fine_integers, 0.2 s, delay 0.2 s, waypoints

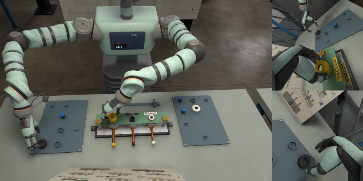R 611 -389 66, 0 0 -100, 99 13 0, 53, tips 13 6 104, 20 72 106, 5 73 105. L 545 -87 97, 0 0 -100, -43 90 0, 32, tips 13 -14 104, 20 -59 105, 5 -59 105. Base. Camera 988 -31 771, -65 7 -75, 7 100 2
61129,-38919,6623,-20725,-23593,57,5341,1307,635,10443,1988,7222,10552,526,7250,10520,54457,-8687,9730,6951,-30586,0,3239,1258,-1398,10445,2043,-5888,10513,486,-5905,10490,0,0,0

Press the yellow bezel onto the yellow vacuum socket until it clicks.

61134,-38901,6622,-20732,-23573,72,5334,1311,613,10441,1986,7183,10546,523,7155,10514,54475,-8596,8802,7133,-30619,28,1823,1554,-4492,9522,1833,-4358,10046,456,-4492,9982,28,57,0
